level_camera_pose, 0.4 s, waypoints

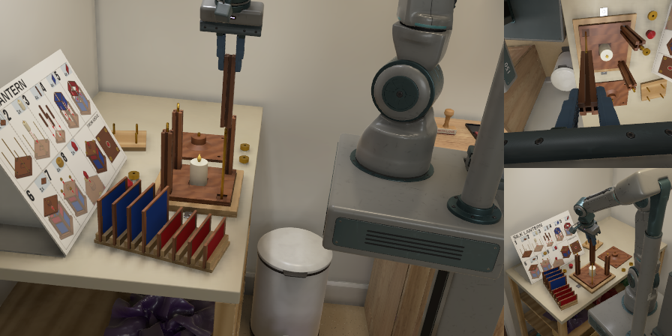R -19 296 1047, 1 97 25, -100 0 6, 21. Base. Camera 619, 4 44 90, 100 -8 0
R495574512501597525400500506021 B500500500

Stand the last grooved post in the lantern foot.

R495576512501597524400500506000
